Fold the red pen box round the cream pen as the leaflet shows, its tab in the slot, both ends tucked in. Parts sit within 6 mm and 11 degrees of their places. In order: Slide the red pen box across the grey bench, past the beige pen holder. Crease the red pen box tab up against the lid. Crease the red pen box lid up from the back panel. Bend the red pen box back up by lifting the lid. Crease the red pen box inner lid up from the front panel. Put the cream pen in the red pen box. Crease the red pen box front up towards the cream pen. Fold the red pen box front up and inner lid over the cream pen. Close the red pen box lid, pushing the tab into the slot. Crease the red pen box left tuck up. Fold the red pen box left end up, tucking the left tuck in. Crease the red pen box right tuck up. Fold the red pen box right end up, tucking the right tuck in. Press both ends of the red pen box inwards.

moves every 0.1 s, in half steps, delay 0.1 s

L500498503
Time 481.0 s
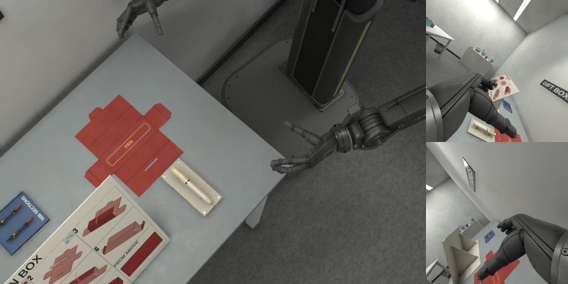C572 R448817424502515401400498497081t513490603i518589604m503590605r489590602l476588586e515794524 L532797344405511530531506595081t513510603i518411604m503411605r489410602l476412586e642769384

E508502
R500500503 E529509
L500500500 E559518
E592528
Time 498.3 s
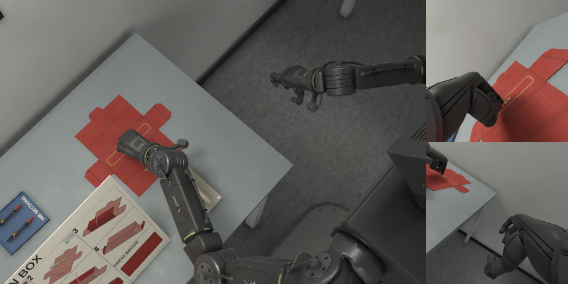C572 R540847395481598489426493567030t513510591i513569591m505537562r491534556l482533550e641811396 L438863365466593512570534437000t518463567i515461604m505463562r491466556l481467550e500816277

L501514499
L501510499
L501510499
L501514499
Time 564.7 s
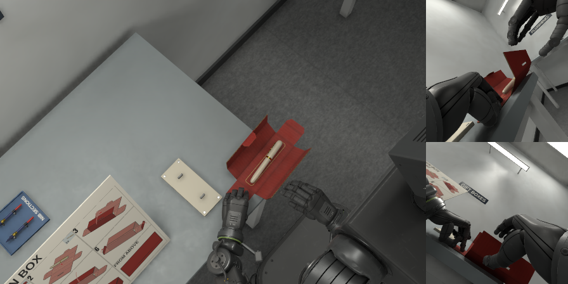C572 R541853327424547545463412530045t513510605i518567605m503569605r489569602l478566593e643831341 L515867332520570569494571430000t518463567i514457605m505463562r491466556l481467550e526820226

R497518506497498497500t500510500i500490500m500488500r500488500l499494499
R497518506t500509500i500495500m500495500r500494500l500495500
R499518507t500503500i500497500m500495500r500496500l500495500
R499518507499500499500t500503500l500496500
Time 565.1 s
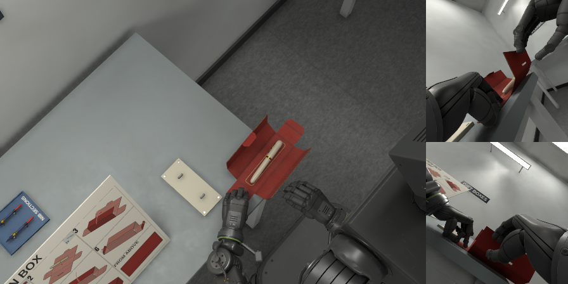C572 R541856327424548544462413531022t513521605i518556605m503557605r489557602l477560592e642831342 L515867332520570569494571430000t517463567i514457605m505463562r491466556l481467550e526820226

R499518507497498497500t500507498i500496499
R491512511t500502500i500499500 Lt500501501i500502499
R480502517t500507498i500497499m500498499 Li500502499
R469490525t500498501i500502501m501500500 Li500502499
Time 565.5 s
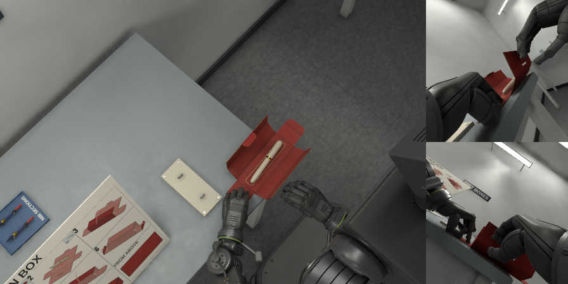C572 R540858329424550543461413531016t513526604i518553605m503554605r489555602l477557592e642831343 L515867332520570569494571430000t517463567i514457605m505463562r491466556l481467550e526820226

R462480532m500501500 Li500502499
R460480534 Li500502499
R459484535 Li500502499
R462490532494500494500m500501501 Li500502499
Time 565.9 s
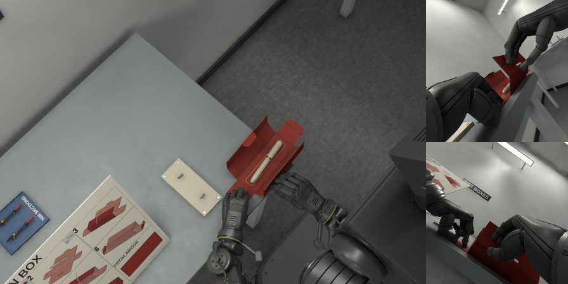C572 R534856333424550543461414531018t513524605i518555606m503554605r489555602l477557592e639832344 L515867332520570569494571430000t517463567i514457605m505463562r491466556l481467550e526820226

R465496530487500484500 Li500502499
R470500527479500473500 Lt500501501i500502499
R476502521473500467500 Li500502499
R483504514479500476500 Li500502499
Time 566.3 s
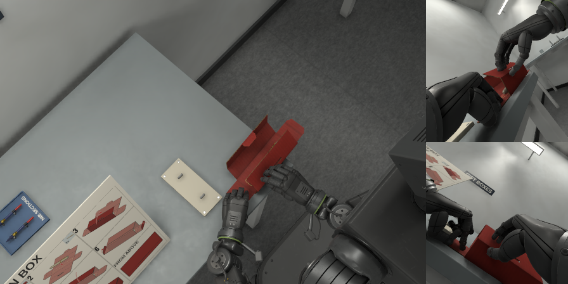C572 R528855338430560539453420538018t513524605i518555606m503555605r489555602l477557592e637833345 L515867332520570569494571430000t517463567i514457605m505463562r491466556l481467550e526820226

R493510507494500494500 Li500502499
R497514503508500511500m500499500 Li500502499
R501514499517500520500 Li500502499
R503512497518500524500m500497499 Li500502499
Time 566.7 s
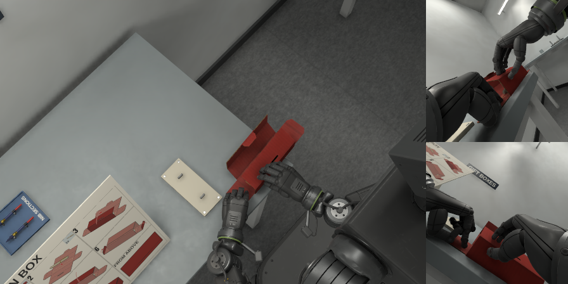C572 R527857339432564537450423540019t513524605i518555606m503557606r489555602l477557592e637833343 L515867332520570569494571430000t518463567i514457605m505463562r491466556l481467550e526820226

R504512499520498526500m500496499 Lt501501501i500502499
R504514499521498527500m501495499
R506518497524500530500m501494499
R506516497521500527500m501493498 Lt500501501
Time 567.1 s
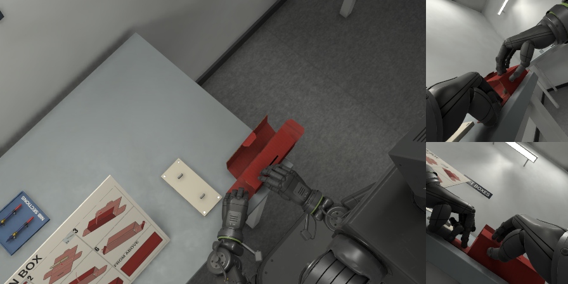C572 R527858339424548543462413531020t513524605i518555606m504558606r489555602l477557592e634833346 L515867332520570569494571430000t518463568i514457605m505463562r491466556l481467550e526820226

hold
Rm500492497r500499499
Rt499499500i500499500
Ri500499499m499492496
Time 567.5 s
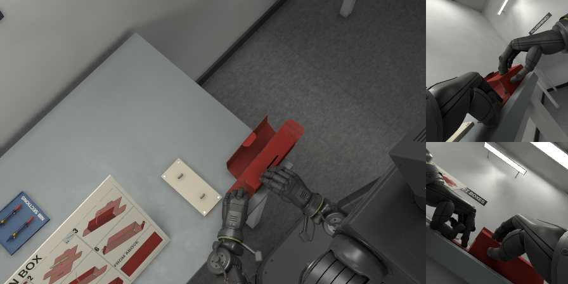C572 R528859339420537547471407524020t513524605i518556606m504558607r489556602l477557592e630834347 L515867332520570569494571430000t518463568i514457605m505463562r491466556l481467550e526820226

Ri500498499m499491496 Lt499501501
L501504501
Rm500490496 L501496501
L499488501
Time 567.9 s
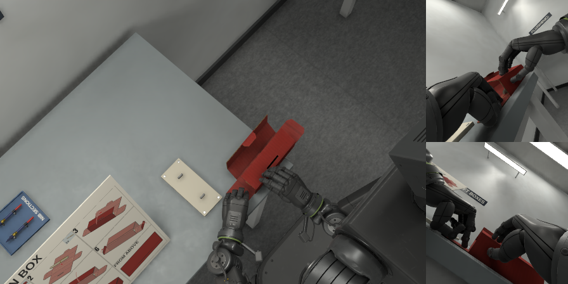C572 R528859339420537547471407524019t512524604i518555605m503557606r489555602l477557592e630834347 L515867332520570569494571430000t518463568i514457605m505463562r491466556l481467550e526820226

L494482494
Rm501490496 L486480489499502501500t500499499
Rt500499500m501489496 L473472493492502503500i500499500
L459466507484504507500i500499500
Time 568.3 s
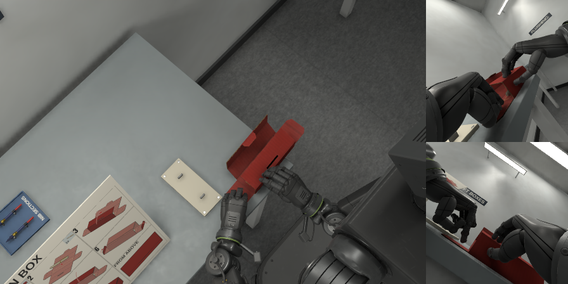C572 R528859339420537547471407524019t512524604i518554605m503556605r489555602l477557592e630834347 L514864331520570568493571430000t517464568i515462604m505463562r491466556l481467550e525818224

L442458527477504511500i500499500
Ri500500501 L429456545476504513500i500499500
Rm500489496 L423454562476504513500i500499500
L430456572475504511500i500499500
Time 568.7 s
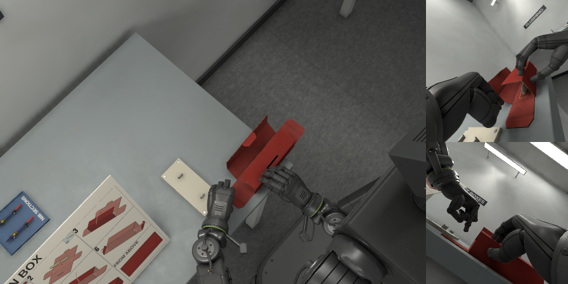C572 R528859339420537547471407524019t512524604i518555606m503556605r489555602l477557592e630834347 L504858335518579559487561422000t517464568i515463604m505463562r491466556l481467550e511811225

Ri500500499 L456458580473504513500i500499500e384430582
Rm501489496 L484462583473504513500i499500500
Rt501500500m501488496 L515472567474504514500i499500500e404414590
L531482543476504513500i500499501e433432569
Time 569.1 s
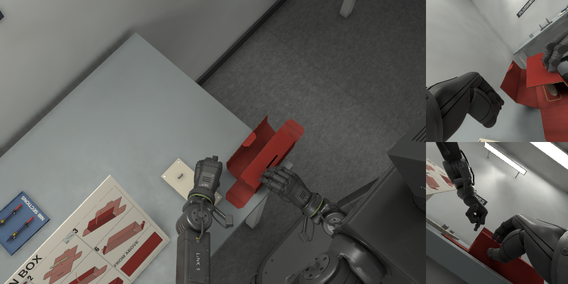C572 R527859339420537547470407524019t512524604i518554605m503555605r489555602l477557592e630834347 L497852348513588545481547414000t517464568i515463603m505463562r491466556l481467550e491800238

L528490520484502510500i500498501e463458539
Li500497501
hold
hold
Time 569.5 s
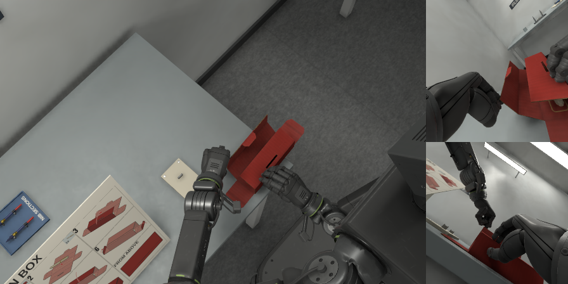C572 R527859339420537547471407524018t513524604i518555605m504555606r489555602l477557592e630834347 L501850352509592538478539410000t517463567i515461604m505463562r491466556l481467550e482791247

Rm500488495
hold
L509498494
Rt500500501 L520494486501500499500e516516476
L531494477504500499500e524524465
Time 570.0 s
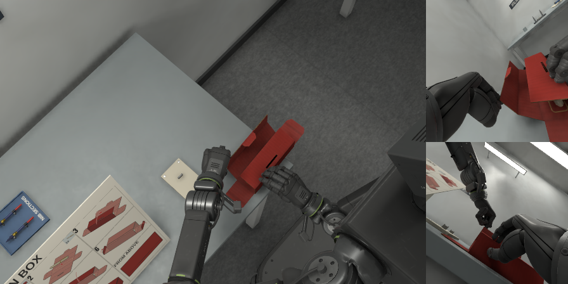C572 R527859339420537547470407524018t513524604i518555605m503555606r489555602l477557592e630834347 L501850351509592538478539410000t517463567i515461604m505463562r491466556l481467550e482791247

Rm501487495 L535494473507500499500e528526460
L535498473508500497500e530524459
Rm500488494 L534500475508500497500i499498501e530524462
Rm500488494 L533504476508500497500e528520466
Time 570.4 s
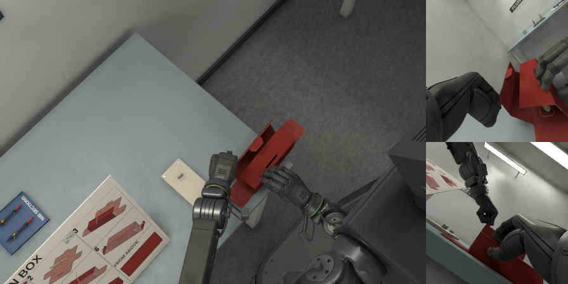C572 R528859339420537547470407524018t513524605i518555605m504555606r489555602l477557592e630834347 L506850348510591540478542412000t517463567i515461604m505463562r491466556l481467550e486795241

L530506476508500497500e526516469
Rt500499499 L527508479508500497500
L524510482507500499500
L518510487506500500500
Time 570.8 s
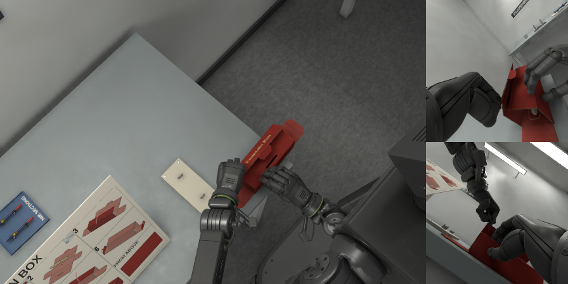C572 R527859339420537547470407524018t512524605i518555605m503554605r489555602l477557592e630834347 L511850344511589545479546414000t517463567i514459605m505463562r491466556l481467550e491798235

Li500501500
Rt501500500 L506504497
Rt501503499m500496498r500496500l500496500
Rt501509498i500497499m500497499r500495500l500495500
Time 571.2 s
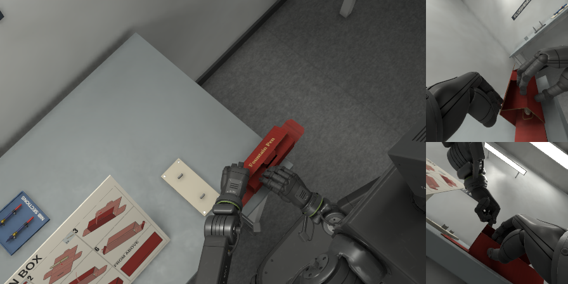C572 R527859339420537547471407524018t512523604i518555605m503554605r489555602l477557592e630834347 L513851342511587547479548415000t517463567i514459605m505463562r491466556l481467550e492798234

Rt501514497i500494499m500496499
Rt500507498i500497499m500497499r500499500
Rt500501500i500499500m500497499r501498499
L504502499
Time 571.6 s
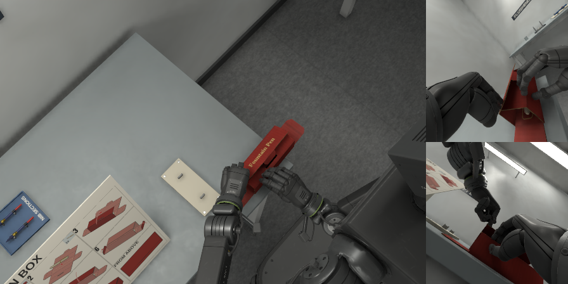C572 R527859339420538547470407524010t513532602i518553605m503555605r489554603l477552592e630834347 L513851342511587547479549415000t517463567i514459605m505463562r491466556l481467550e492798234

L507504499501500499500
Rr500499500l500499500 L508506497e507508496
Rt500497501 Li500501499e509508494
Rt499496502i500499500m500497500
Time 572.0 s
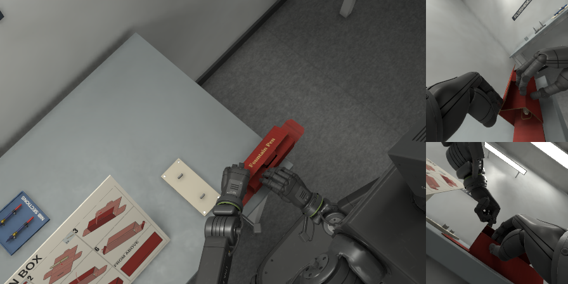C572 R528859339420538547470407524010t513532602i518553605m503555605r490554602l477551592e630834347 L513852342512587548480549415000t517463567i514459605m505463562r491466556l481467550e492798233

Rt499495502i499500500m500498500
Rt499495501 L504502499i500499500
Rt500496501
hold
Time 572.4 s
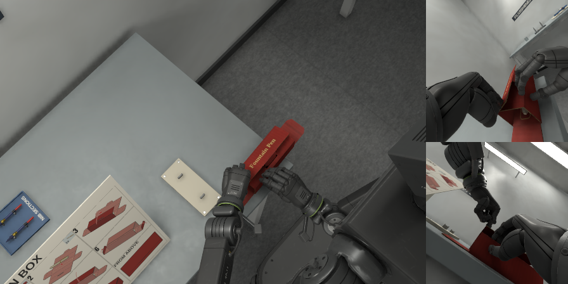C572 R528859339420538547470408524013t513529604i517554605m503555606r489554603l477551592e630834347 L514852341512587548480549415000t517463567i515460604m505463562r491466556l481467550e493799233

Rt500498500i501500500
Rt500498500
Li499499500
Rt500498500m500499499r500501500l500506500 L501502501
L501504501
Rr500501499 L503504500e507508499
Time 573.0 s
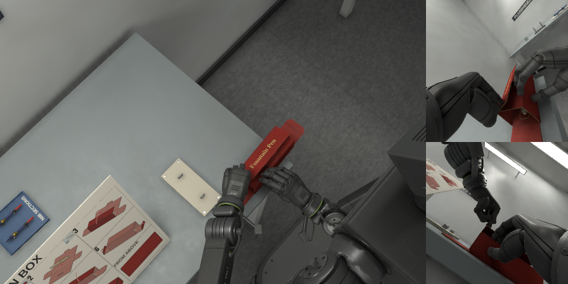C572 R527859339420538547470408524017t513525604i518554605m503555606r489555603l477552592e630834347 L514852341512587548480549415000t517463567i515460604m505463562r491466556l481467550e493799233

Ri499500501m501499500 L503504500i499498500
Rm501498500
hold
L503502500
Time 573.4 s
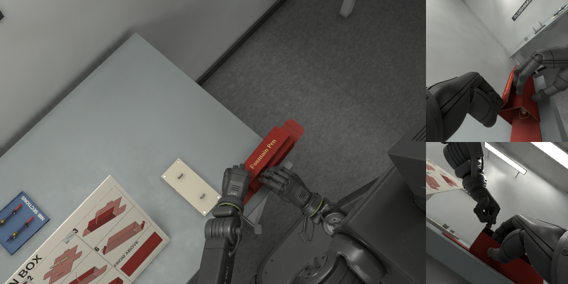C572 R527859339420538547470407524019t513524604i517555606m504556606r489556602l477557592e630834347 L514853341512587548480549415000t517463567i514460604m505463562r491466556l481467550e494800233

Ri500499499
Rt500500501 Li499498500
Rm500497499 Li499497500
hold
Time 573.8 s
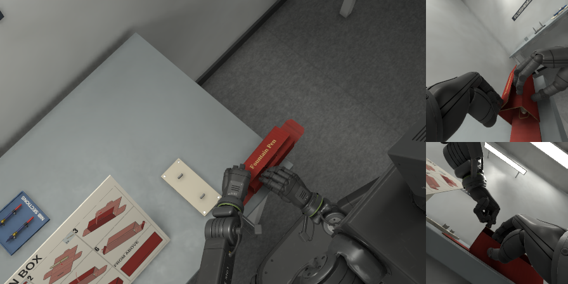C572 R527859339420537547470407524019t512524605i517555605m504556606r489556602l477557592e630834347 L514853341512587548480549415000t517463567i514460604m505463562r491466556l481467550e494800232

hold
Ri501499500m499497499 L504502499
L507502499i499497500
Rt500500499 L508504497i499497500e513512493
Rm500496498 L508504497i499497500e514512492
L508506497i499497500
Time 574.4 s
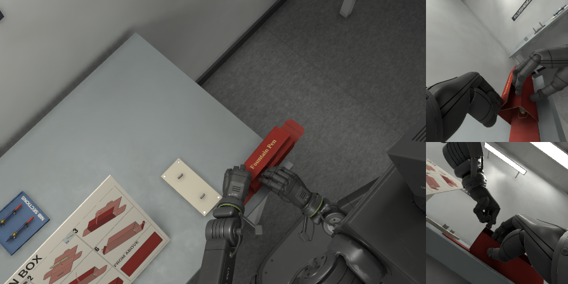C572 R527859339420537547470407524019t512524604i518555605m503555605r489556602l477557592e630834347 L514853341512587548480549415000t517463567i514459605m505463562r491466556l481467550e495801232

L508508497i499497500
L508510497i499497500
Ri499499499 L507512499i499497500
Rm501496499
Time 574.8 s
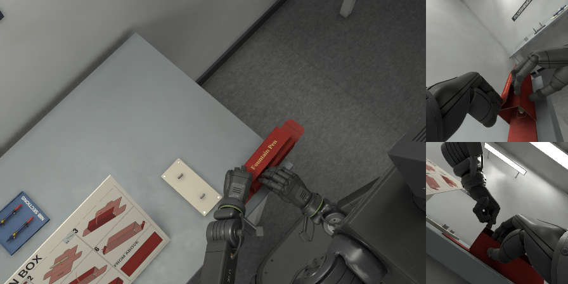C572 R528859339420537547471407524018t512524604i518555605m503555605r489556602l477557592e630834347 L515853340512587548480550416000t517463567i514457605m505463562r491466556l481467550e496801231

Rt500500501 L507514501
Ri500499500m501496500 L506516503
L506518503
Rm500497500
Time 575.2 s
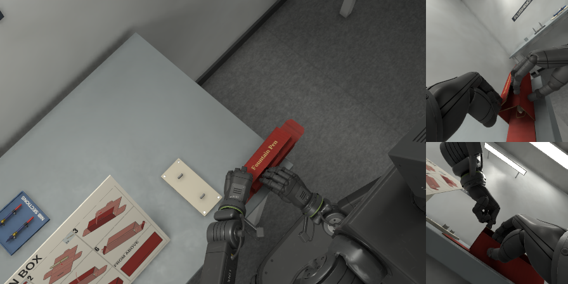C572 R528859338420537547471407523018t512524605i517554605m504554605r489556602l477557592e630834347 L515853340512587548480550416000t517463567i514456606m505463562r491466556l481467550e496801231

hold
Rm500498500 L506516503
Ri500500501m500499500
Ri500501501 Li500500499
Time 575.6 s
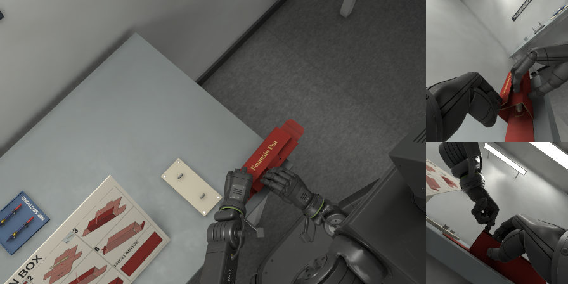C572 R528859338420538546470407524018t512523605i517554605m504553605r489556602l477557592e630834347 L515855340512587548480550416000t517463567i514456606m505463562r491466556l481467550e496801231

Rt501502499i500501500
Rm500499500
Rt501503499
hold
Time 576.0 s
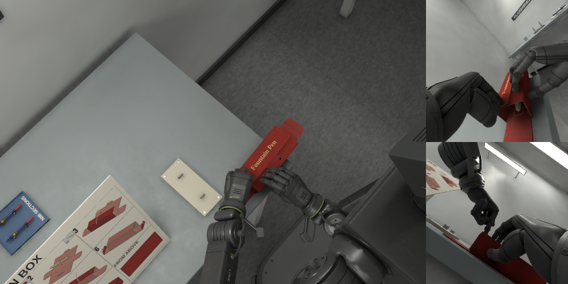C572 R528859338420538547470407524019t512522604i517555605m504554605r489556602l477557592e630834347 L515855340512587548480549415000t517463567i514457605m505463562r491466556l481467550e496801232

Rt501504499m500500499
L504504501
Rm499500500 L504502501i500500499
L503498503
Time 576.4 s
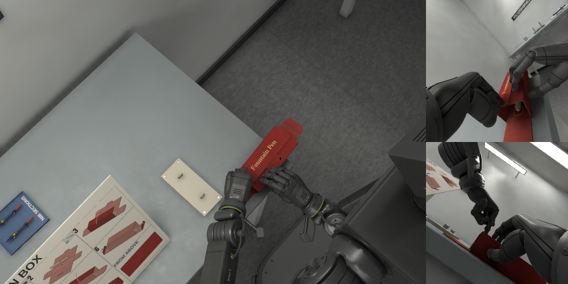C572 R528859338420538546470408524020t512523604i518555605m504555604r489556602l477557592e630834347 L515855340512587548480549415000t517463567i514457605m505463562r491466556l481467550e496802232

Rt502505500 L503496503
L503492503500500500500
L500486506
L497482508500498500500
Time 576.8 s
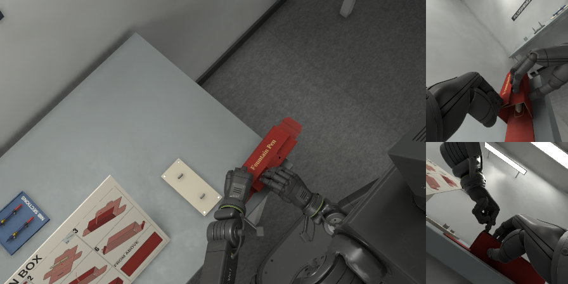C572 R528859339420538546470408524020t512523605i518555605m503556605r489556602l477557592e630834347 L515854340512587548480549415000t517463567i514458605m505463562r491466556l481467550e496802231

Ri500499500 L493482513
Rt502504499m501496499 L489482514496498501500
Ri500498500r500499501 L483482517494500503500
Rm501495499 L477484520492500503500i499496501
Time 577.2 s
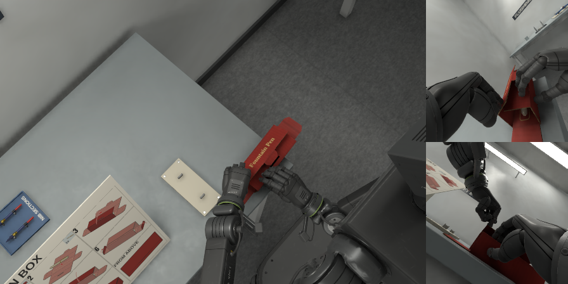C572 R528859339420538547470407524020t512524605i518556606m503557606r489556602l477557592e630834347 L513851342512588547480548415000t517463567i514460605m505463562r491466556l481467550e497803231

L473486524492500503500
Ri500497500m500495499r500498500 L470490527492500503500i499495501
Rm500494498 L469494528492500503500
Ri500497499 L467498530492500503500
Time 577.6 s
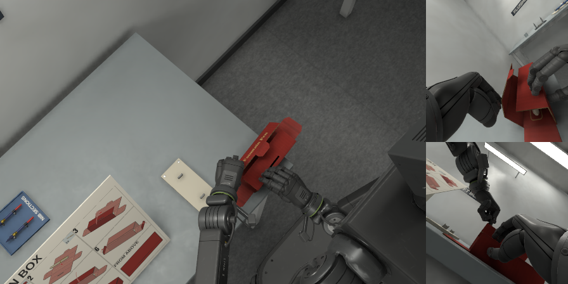C572 R528859339420537547470407524019t513525604i518555606m503556606r489556603l477557592e630834347 L509849346510590543480544412000t517463567i514459605m505463562r491466556l481467550e496804235

L465502530492500503500
Rm500494498r500499499 L463500528493500501500i500499500
L462496524i500501500e482494530
Rt501503500m500493497 L467492518496500501500
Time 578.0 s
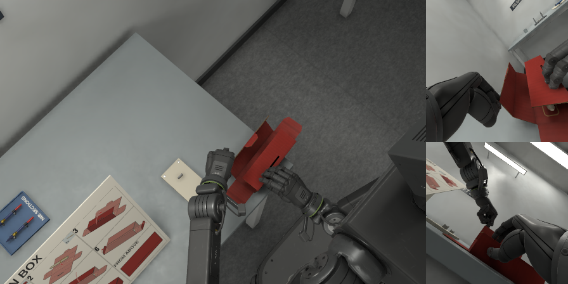C572 R528859339420537547470407524018t513524604i518555605m503556606r489555602l477557592e630834347 L503849350510592538479539411000t517463567i514460605m505463562r491466556l481467550e494805240

L480492511
hold
hold
hold
